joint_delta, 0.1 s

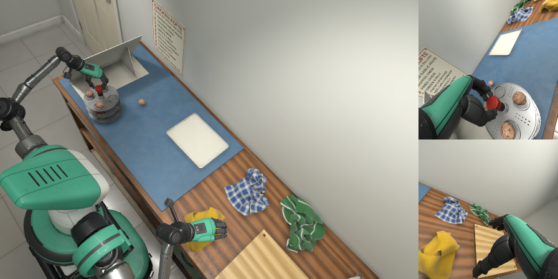R joints 106 99 -49 134 -102 97 -127, 377 -388 304, 21 -11 -97, 88 -41 24, 96, tips 15 -12 123, 21 106 124, 4 106 125, -13 107 122, -28 104 102. L joints 61 99 -32 91 119 -79 -35, 436 491 222, 1 -1 -100, -84 55 -2, 26, tips 16 -24 124, 23 -67 125, 6 -64 124, -10 -43 56, -22 -42 51. Torso joints 207. Base. Camera 116 -484 1354, 42 31 -85, 74 -66 13

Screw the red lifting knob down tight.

R500501499500500499499500t500500500 L500490506493498490488474t491478493i499509498m500505498r500500500l501500501 B500500500
